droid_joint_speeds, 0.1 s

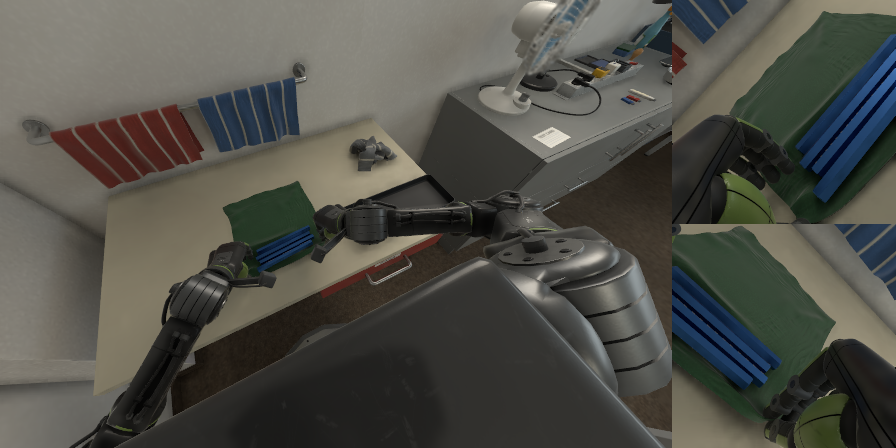R joints 31 51 -63 137 16 -78 61, 364 -138 814, 5 2 -100, 97 23 5, 0, tips 15 38 125, 23 49 125, 4 50 126, -13 47 121, -28 49 110. L joints 11 27 -44 130 0 -82 39, 381 79 801, 12 -3 -99, -96 25 -13, 40, tips 15 -19 125, 21 -74 126, 4 -74 125, -13 -74 122, -27 -76 109. Torso joints 393. Base. Head -26 57. Camera 84 -31 1348, 49 -23 -84, -44 -90 0

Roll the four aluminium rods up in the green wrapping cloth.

[0.00, 0.00, 0.00, 0.00, 0.00, 0.00, 0.00, 1.00, 0.000, 0.000, 0.000, 0.000, 0.000, 0.000, 0.000, 0.000, 0.000, 0.000, 0.000, 0.000, 0.000, 0.000, 0.000, 0.09, -0.22, 0.01, -0.13, -0.06, -0.40, 0.11, 0.59, 0.000, 0.000, 0.000, 0.000, 0.000, 0.000, 0.000, 0.000, 0.000, 0.000, 0.000, 0.000, 0.000, 0.000, 0.000, 0.000, 0.000, 0.000, 0.00, 0.00, 0.00]
